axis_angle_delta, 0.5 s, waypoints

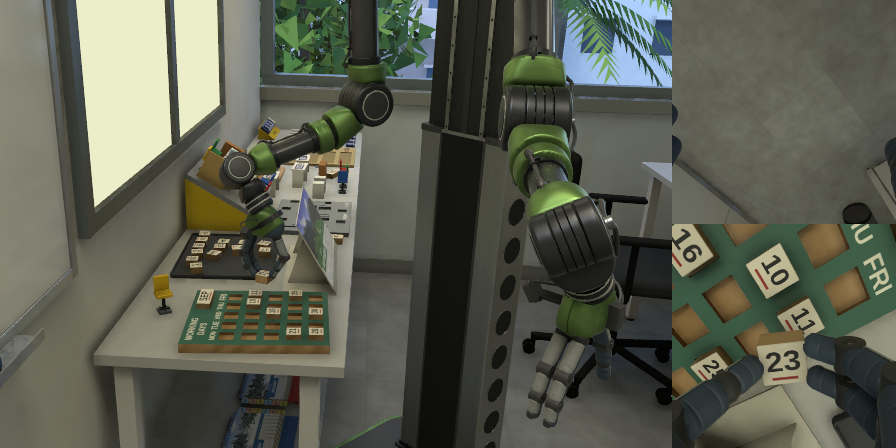R 319 -234 87, 1 -2 -100, 42 -91 2, 25, tips 0 -22 145, 12 20 147, -12 21 146. L 442 594 234, 0 0 -100, -100 0 0, 126, tips 0 75 145, 12 -74 147, -12 -74 147. Base. Camera 1198 956 720, -64 -69 -33, -74 67 3

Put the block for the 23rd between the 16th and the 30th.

right position: 0.5 10.4 0.0; rotation: 0.02 -0.01 -1.00 56.9; gripper: 1.1; thumb: 0.0 1.0 -0.3; index: 0.0 -1.0 -0.3; middle: 0.0 -0.8 -0.2
left position: -0.1 0.0 0.0; rotation: 0.10 -0.97 0.20 0.1
base: 0.0 0.0 0.0
